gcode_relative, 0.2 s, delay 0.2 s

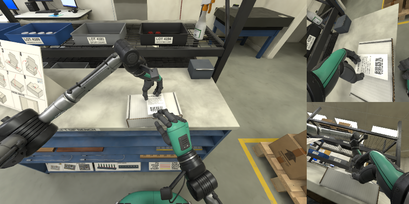R 360 -14 294, 80 52 -31, 35 2 94, 21, tips 16 27 124, 23 63 126, 6 63 125, -10 40 66, -21 39 60. L 492 9 284, -9 10 -99, -66 74 13, 39, tips 15 -20 124, 24 -74 126, 6 -74 126, -10 -40 66, -21 -40 59. Base. Head 0 42. Camera 122 0 643, 68 0 -74, 0 -100 0

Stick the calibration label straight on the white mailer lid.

T1 G91 G1 X-2.8 Y5.6 Z-22.7 A0.0 B0.0 C0.0 S18.3
T2 G91 G1 X0.0 Y0.0 Z0.0 A0.0 B0.0 C0.0 S45.0
